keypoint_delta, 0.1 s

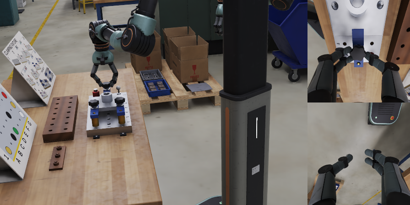R 325 529 2243, 0 100 -1, -75 0 -66, 28, tips 0 -23 145, 12 22 146, -12 22 146. L -245 612 1797, 0 100 0, -100 0 -4, 26, tips 0 22 144, 12 -25 147, -12 -18 146. Base. Camera 692, -2 37 93, 100 6 0

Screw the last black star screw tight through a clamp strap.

R500499499t500500500i500500500m500500500 L500500496497500499506499498t500503500i500498500m500497500 B500500500
